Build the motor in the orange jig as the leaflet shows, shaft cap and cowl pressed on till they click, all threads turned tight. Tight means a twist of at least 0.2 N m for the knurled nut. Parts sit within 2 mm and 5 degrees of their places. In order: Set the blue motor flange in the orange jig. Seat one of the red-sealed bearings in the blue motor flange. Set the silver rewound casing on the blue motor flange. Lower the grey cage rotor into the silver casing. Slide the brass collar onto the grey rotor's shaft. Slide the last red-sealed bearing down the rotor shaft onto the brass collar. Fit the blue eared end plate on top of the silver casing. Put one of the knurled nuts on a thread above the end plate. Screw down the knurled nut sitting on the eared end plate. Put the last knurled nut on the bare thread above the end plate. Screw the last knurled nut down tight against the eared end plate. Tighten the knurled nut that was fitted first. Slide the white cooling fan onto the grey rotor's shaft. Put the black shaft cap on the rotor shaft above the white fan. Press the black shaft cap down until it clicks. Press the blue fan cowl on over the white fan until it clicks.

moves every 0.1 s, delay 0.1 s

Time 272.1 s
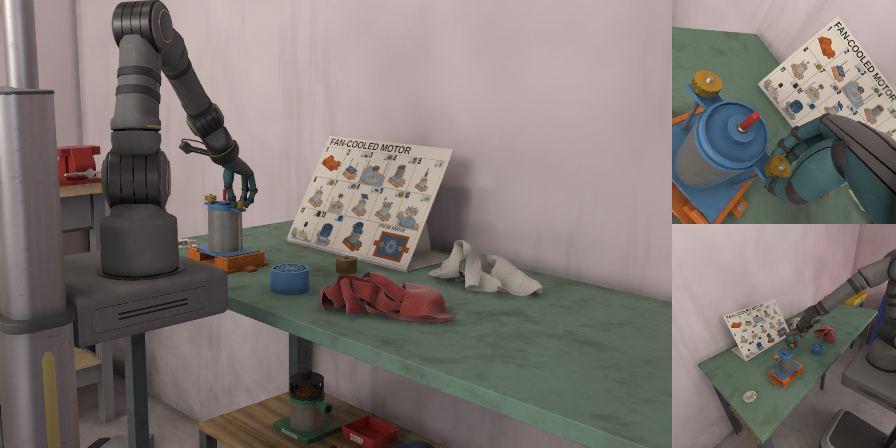C512 R447575695498600499570502571016t511526603i520554605m505555605e416484610

R502498499501516499500t506526489
hold
hold
hold
hold
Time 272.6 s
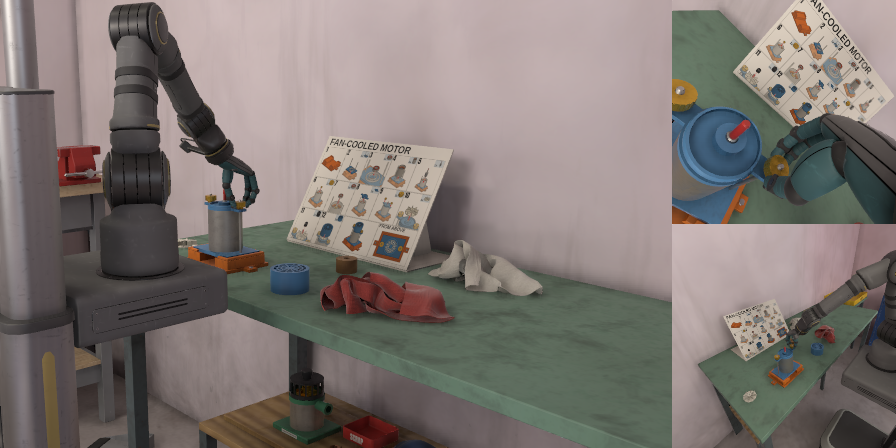C512 R447575695500600500583500556016t512525604i521554605m506554605e414485613

R501499500500511500500
R501499500500523500500
R501499500500532500500
R501499499500533500500
R501499499500523500500
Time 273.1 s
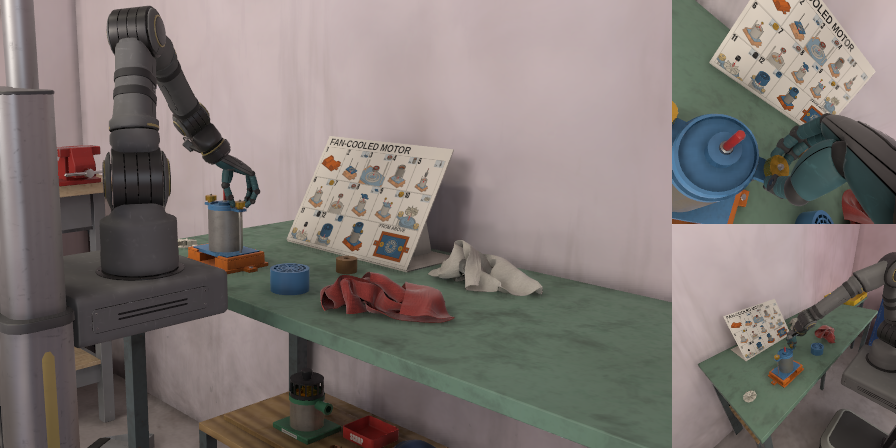C512 R447575695500600500594500533016t512525604i521554605m506554605e412486617

hold
Rt507527488
R501498499500501500500
hold
hold
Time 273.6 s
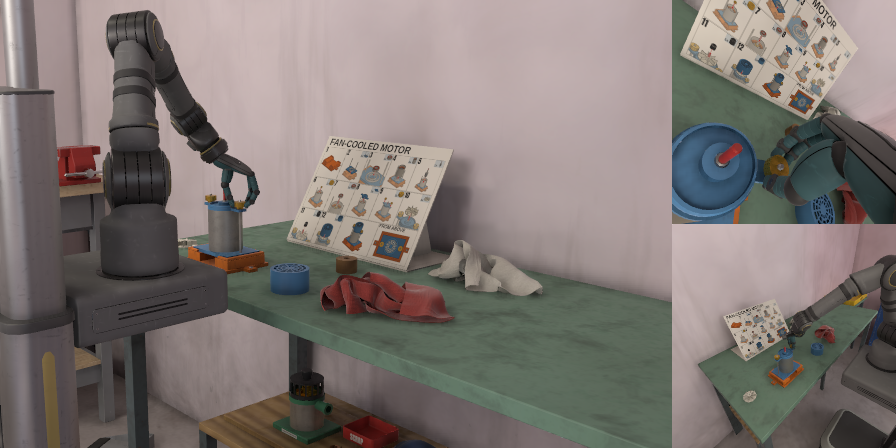C512 R447575695500600500598500518016t513525604i521554605m506554605e410488620

R501499499500497501500t503514495i498493498m499493497
R502499499500492501500t499500500i500499500m500499500
R502499499500476500500t499499500i500501500m500501500
R501499499500460500500t500499500i500501500m500502500
R500499499500448500500t500499500i500502500m500503500
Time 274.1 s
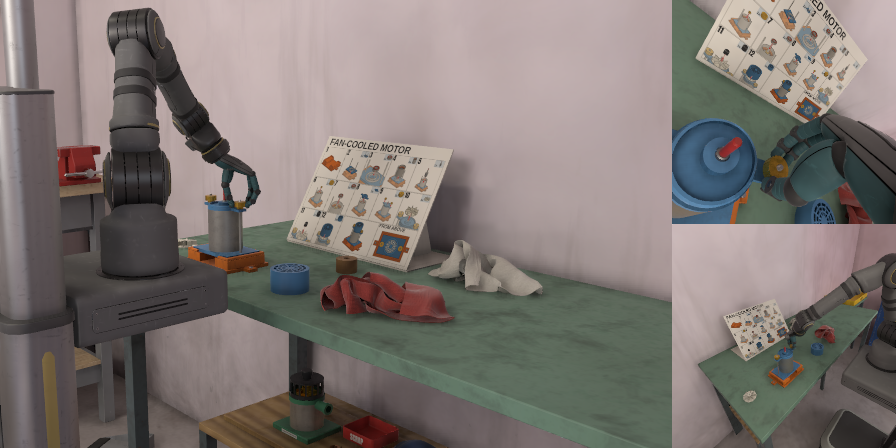C512 R447575695499600500594501534020t513522604i521555605m505555605e411487618

R500500499500445501500t499499500i500503500m500503500
R500500499500451501500t499498500i500503500
R501499500501460500500
R502499500501466500500i500500499
R502499500501472500500i500499500
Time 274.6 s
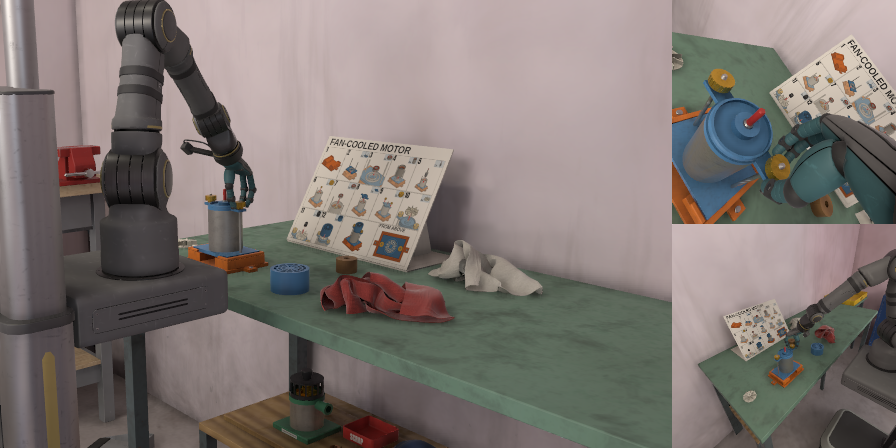C512 R447575694499600499549501587026t512520604i521559605m505559605e418483609

R502499500501482500500t500499500m500501500
Ri500501500
R500499500500497500500
Ri499501500
hold
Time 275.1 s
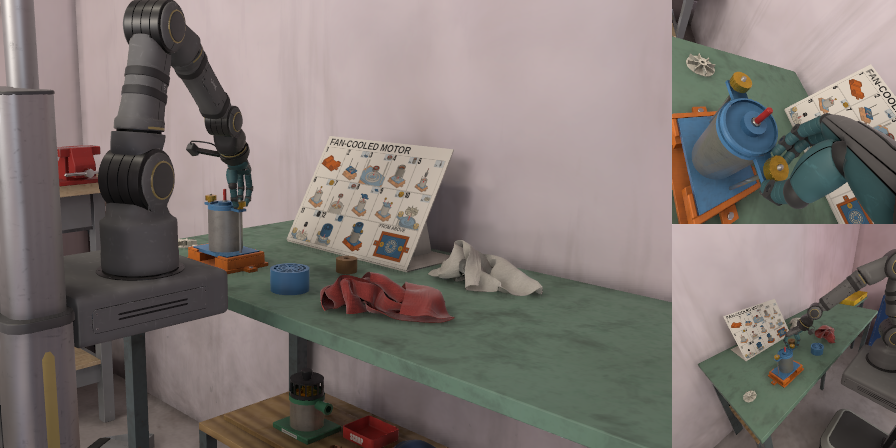C512 R447574695499600500531500595027t512520604i521559605m505560605e422483607

Rt500501500m500498500
R502500500t500504500i500496500m500495500
R502501500500500499500m500495500
Rt500504500i500496500m500495500
Rt500499500i500496500m500494500
R501500499500502500500i500498500m500500499
R501500499500505500500t501509498i499497499m500495498
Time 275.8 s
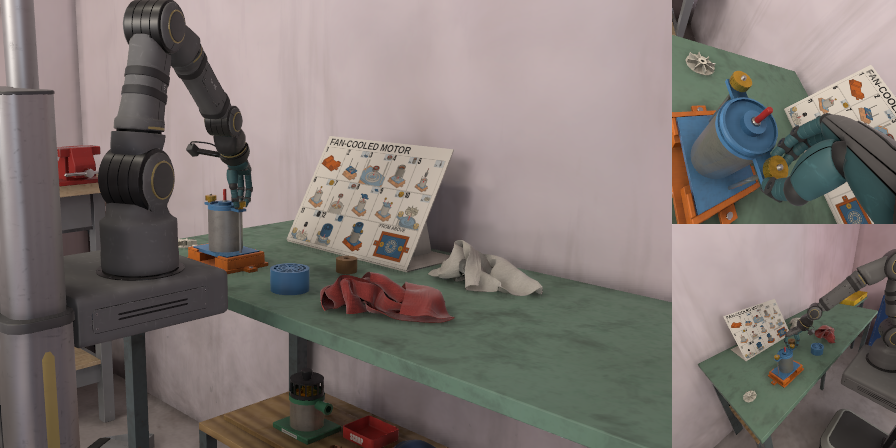C512 R447575695500600500531500595020t512522604i520555605m506555606e422483608

R500501499499511500500t502522493i499492497m499491495
R500500499499517500500t503526490i498488496m499487494
R501500500500525500500t502519494i499490497m499489496e490501504
R501499500501532500500t504521493i498489497m500488495
R502499500501538500500t505524491i498488496m500486494
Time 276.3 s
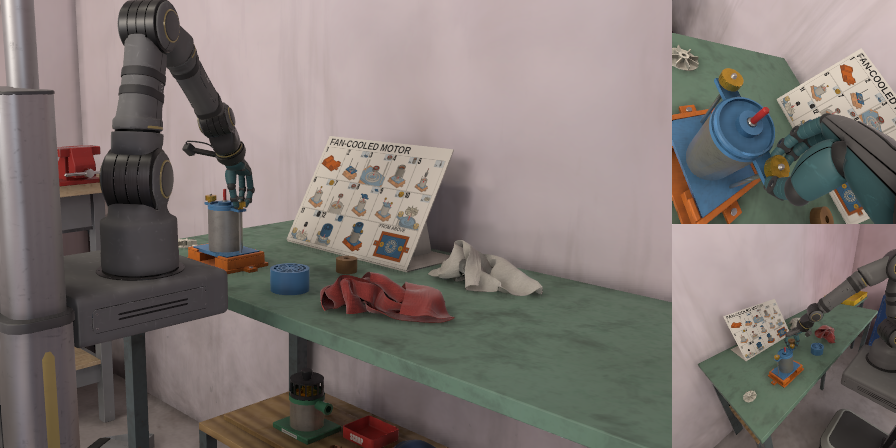C512 R447575695499600499547501588017t510525604i520554605m505554605e419483609

R503499500501540499500t507527489i497487496m499484493
R502499500501531499500i498487495
Rt507527488m499485493
hold
R502499499
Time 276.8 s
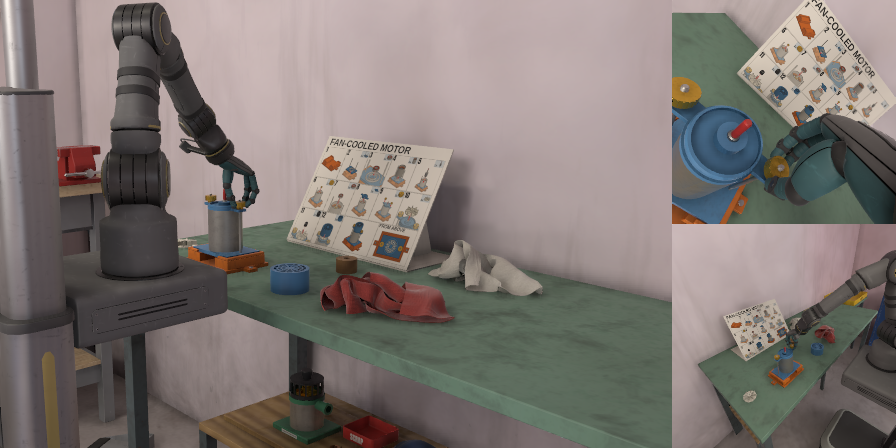C512 R447575695500600500581500558016t510525604i521553605m505553605e415485613

hold
hold
R502499500500512500500
R502499500500524500500
R501499500500533500500t508528488
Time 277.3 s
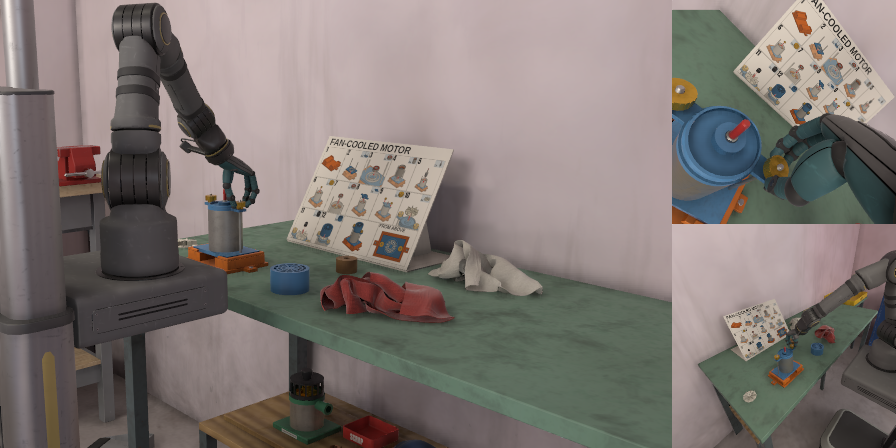C512 R447575695500600500584500554016t510525604i521553605m506553605e415485613

R501499499500533500500
R501499499500524500500
hold
hold
hold
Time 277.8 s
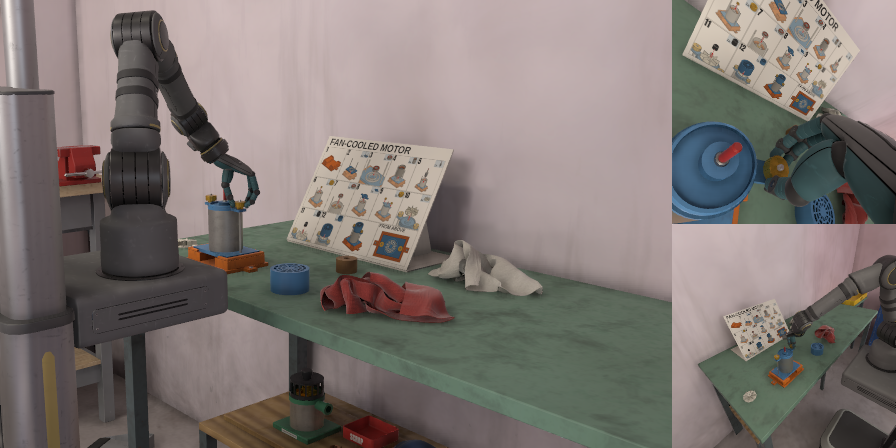C512 R447575695500600500598500519016t510525604i521553604m506554605e412488620

Rt510528487i496488495
hold
R501499499500499500500t505515495i498494498m499492497
R502499499500496500500t499500500i501499500m500499500
R502499499500485500500t499499500i501500500m500501500
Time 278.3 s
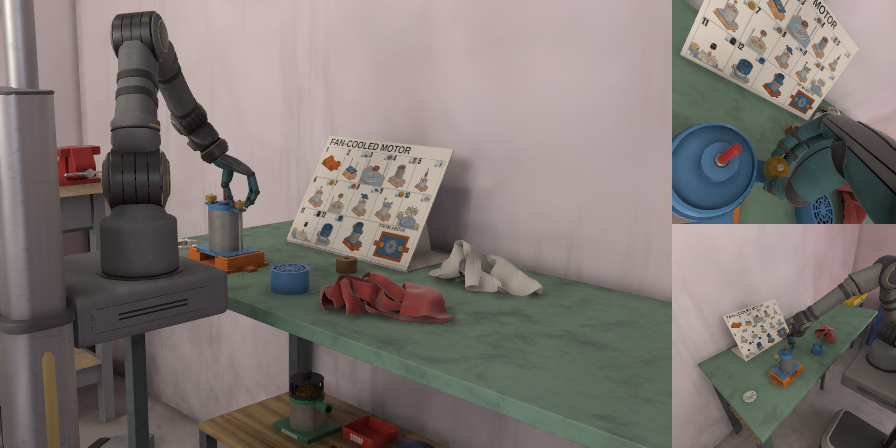C512 R447575695500600500598500519017t511524604i520554605m506554605e412488620

R502499499500468501500t499499500i501501500m500502500
R501500499500453501500t500499500i501502500m500503500
R500500499500445501500t500499500i501503500m500503500
R499500499500447500500t500497500i500503500m500504500
R500499500501455500500
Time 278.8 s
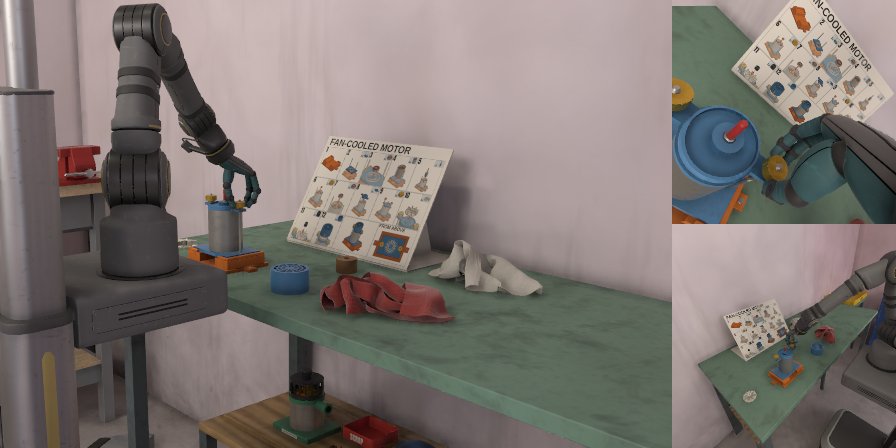C512 R447575695499600499579501562023t510521604i522556605m506557605e416484612

R501499500501463500500
R502499500501468500500t501500500i499501500
R502499500501477500500t502500500
Ri499501500
R501499500500495500500
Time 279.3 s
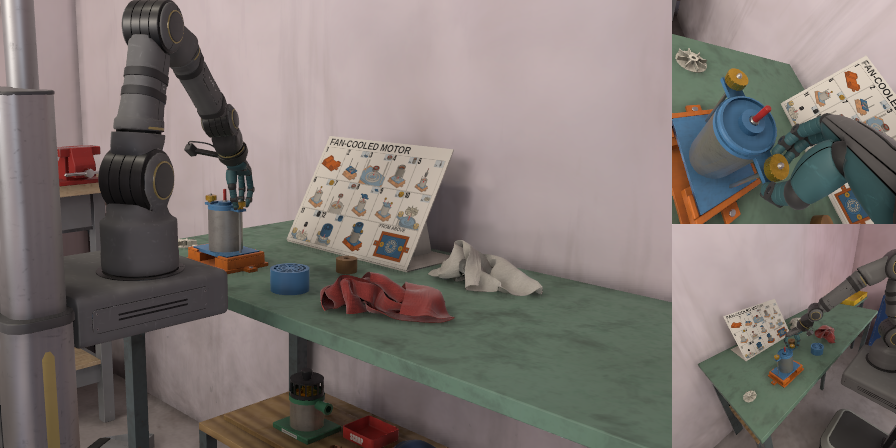C512 R447575694499600500535501594028t511518604i521558605m506560605e422483608

R500500500t501501500
hold
hold
Rt500504500i500497500m500495500
Rt500505500
R500500500i500496500m500495500
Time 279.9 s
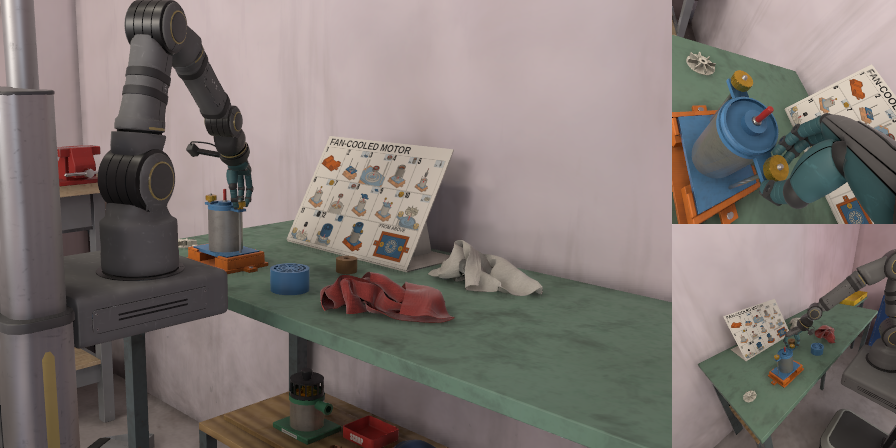C512 R447575695500600500531501595026t513520604i520558605m506559605e422483607

Rt500504500i500496500m500495500
R500500500500503500500t501500500i499501500m500499499
R501500500500506500500t501511497i499497499m500494497
R500500499500512500500t503523492i498491497m499489495
R500499499500519500500t504530487i498486495m499486493
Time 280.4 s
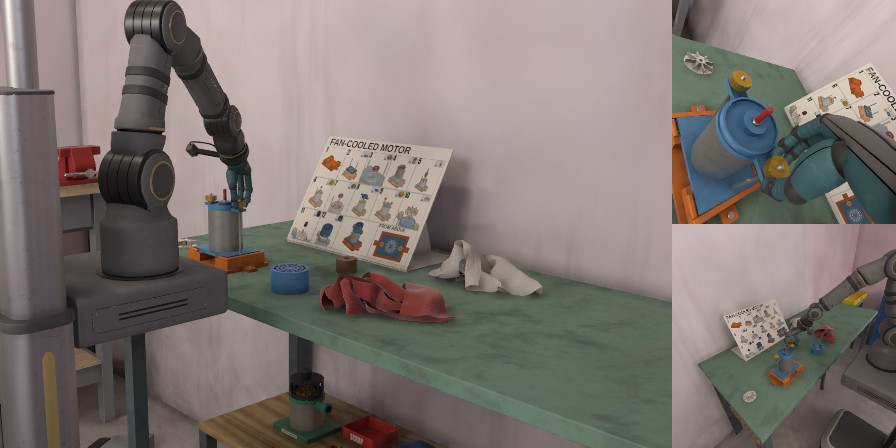C512 R447575695500600499533501594020t512523604i520556605m506555605e422483608

R500499500500527500500t504528488i498487496e490500504
R501499500500533500500i498486495m499484493
R502498501501538499500t507527488
R502498501501538499500t509526489
R502498501501528499500
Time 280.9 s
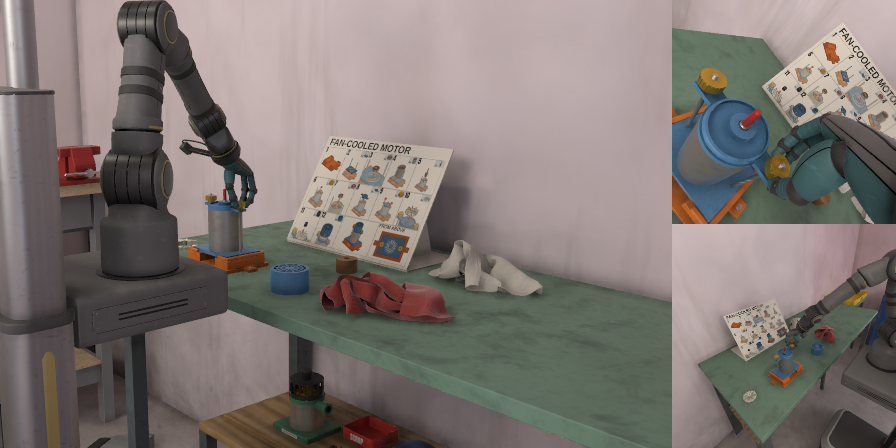C512 R447575695499600499566502575015t507526603i520554604m505554605e418484610

Rt512527488
hold
R501498500500502500500t514528488
hold
hold
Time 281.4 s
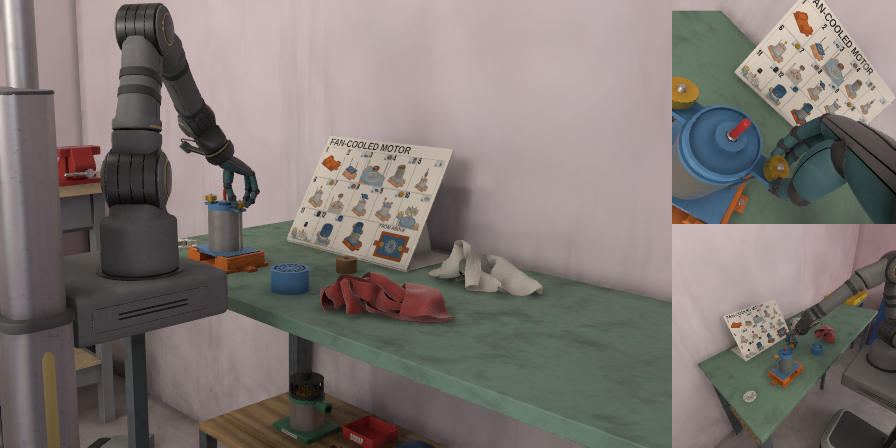C512 R447575695500600500582500557015t506526603i520553604m505553605e416485613

R501499500500507500500
R501499500500513500500t514528487m500487494
R501499500500513500500
hold
Rt514529487m498486494
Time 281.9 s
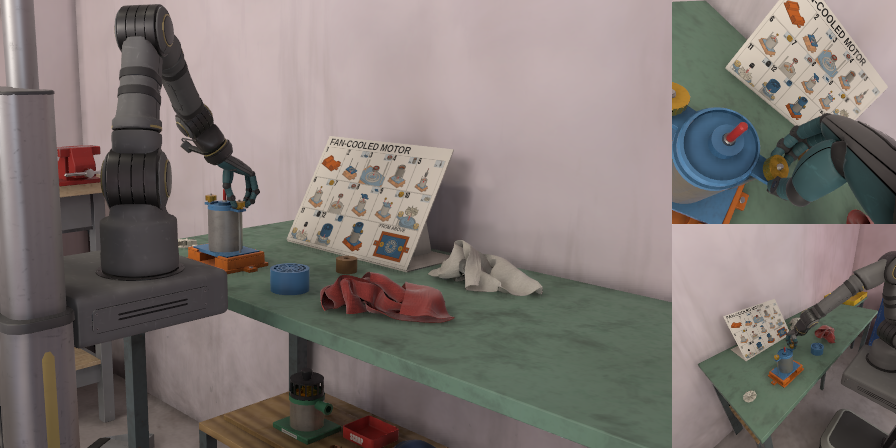C512 R447575695499600500588500548016t508525604i521553604m506553605e416485614

hold
hold
hold
R501499499500508500500
R501499499500515500500
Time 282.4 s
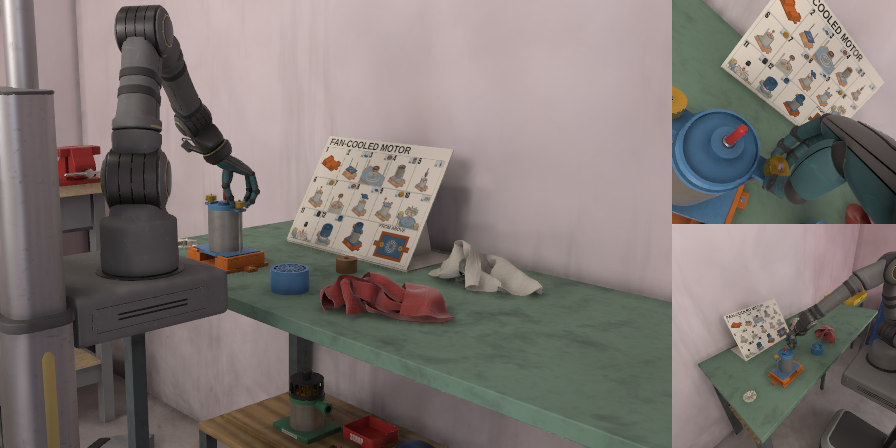C512 R447575695500600500589500546016t512525604i520553604m503553605e415485615

R501499500500514500500
hold
hold
hold
R502499500500498500500t507523491i498490497m501491496
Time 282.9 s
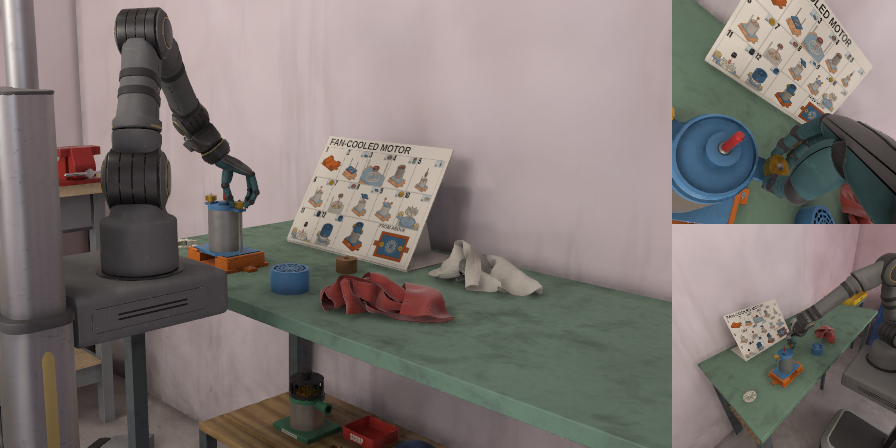C512 R447575695500600500594501534016t513525604i521554604m503552605e415486617

R502499500500492500500t502508498i499496499m501497499
R502499500500476500500t500499500i500501500m500501500
R501499500500460500500t500499500i500501500
R501499500500453501500t500499500i500502500m499502500
R500500499500453501500t499499500i500502500m499503500
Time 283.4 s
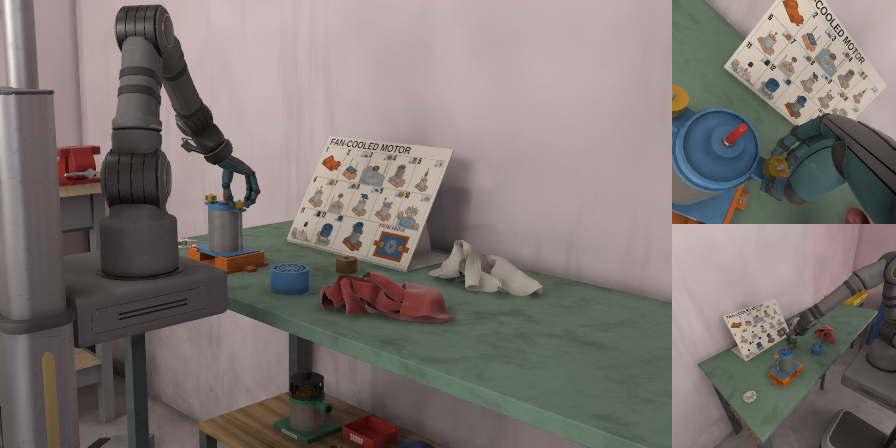C512 R447575695499600499584501555020t513522605i521555605m503553605e416485613

R501500499501461500500t499497500i500504500m500504500
R501499500501475499500
R502498500501488499500t500497500
R501499500500496500500m501502500
Rt500499500i499499500m502501500
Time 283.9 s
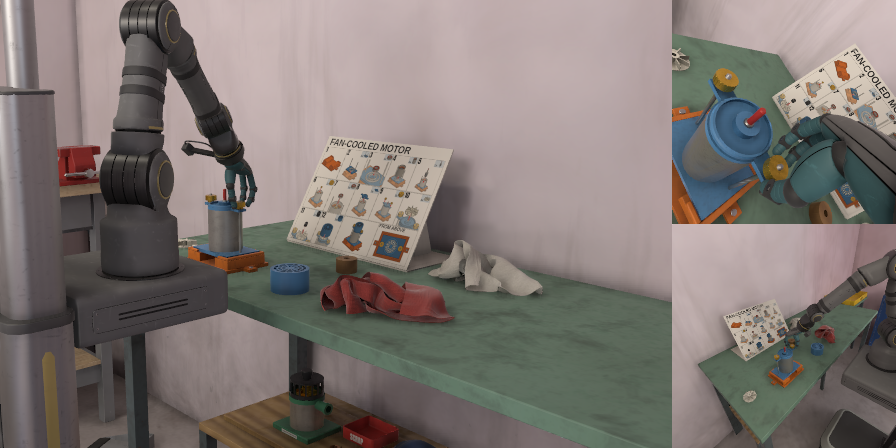C512 R447575695500600500547500588027t513519604i521560605m503558605e420483608

Ri499500500m502501500
hold
Rt500502500i500500501m501499500
R501500499t500505500i500497501m500495500
Rt500505500i500496500
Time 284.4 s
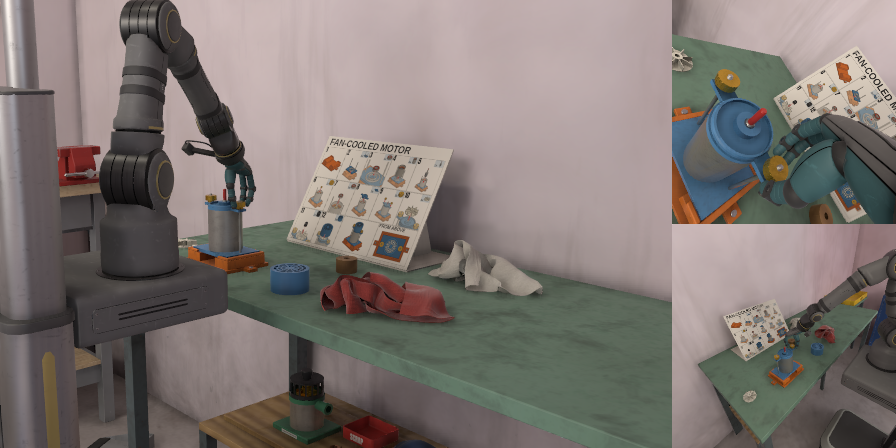C512 R447575695500600500546500589027t513519604i520560605m505558605e420483608

Rt500505500i500494500m500495500
Rt500502500i500494500m501500500
R501500500500502500500t500502499i500499499m500498499
R501501499500505500500t501514496i499494498m500493497
R500501499500511500500t502523492i498490496m499489495
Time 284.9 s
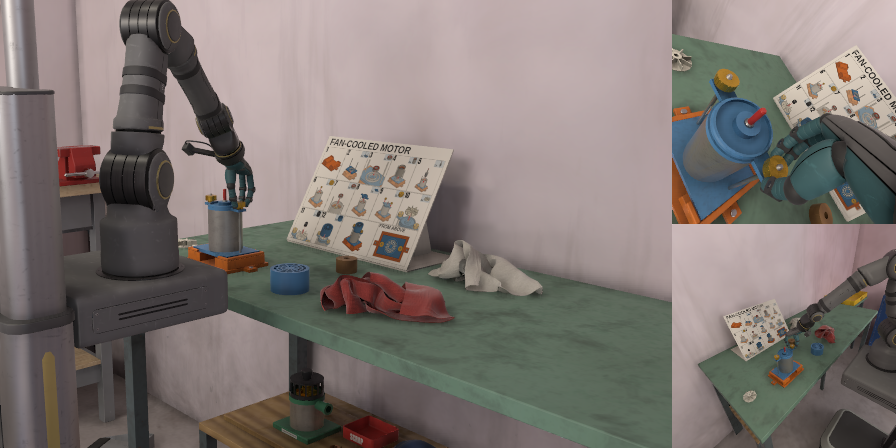C512 R447575695500600500548500588020t513523604i520555605m505555605e420483608

R501500499500518500500t502521493m499490496
R501499500500526500500i498489497m499489496
R502499500500532500500t504521492
R502499500500537500500t505524491i498488496m500487495
R502499499500539500500t507527489i498487496m500485494
